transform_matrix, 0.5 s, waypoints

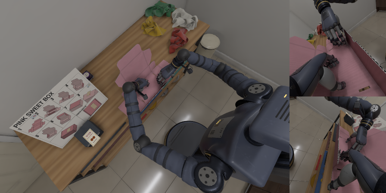R 513 -134 889, 1 0 -100, 31 95 0, 90, tips 15 -6 125, 21 100 125, 4 99 125, -12 100 121, -28 100 105. L 597 20 877, 1 0 -100, -7 100 -1, 62, tips 15 -9 125, 21 -87 126, 4 -84 125, -12 -85 121, -27 -87 109. Base. Camera 311 287 1749, 26 -25 -93, -76 -65 -4
right matrix: -0.951 0.310 0.009 0.513 0.310 0.951 -0.003 -0.134 -0.009 0.000 -1.000 0.889; gripper: 0.090; thumb: 0.015 -0.006 0.125; index: 0.021 0.100 0.125; middle: 0.004 0.099 0.125; ring: -0.012 0.100 0.121; little: -0.028 0.100 0.105
left matrix: -0.997 -0.071 0.015 0.597 -0.071 0.997 -0.005 0.020 -0.015 -0.006 -1.000 0.877; gripper: 0.062; thumb: 0.015 -0.009 0.125; index: 0.021 -0.087 0.126; middle: 0.004 -0.084 0.125; ring: -0.012 -0.085 0.121; little: -0.027 -0.087 0.109
base: 0.000 0.000 0.000

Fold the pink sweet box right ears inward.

right matrix: -0.937 0.348 0.024 0.533 0.349 0.935 0.062 -0.145 0.000 0.067 -0.998 0.945; index: 0.021 0.099 0.126; ring: -0.013 0.100 0.121; little: -0.028 0.099 0.105
left matrix: -0.997 -0.077 0.001 0.597 -0.077 0.997 0.005 0.023 -0.001 0.005 -1.000 0.859; gripper: 0.044; thumb: 0.016 -0.030 0.122; index: 0.021 -0.077 0.125; middle: 0.004 -0.079 0.124
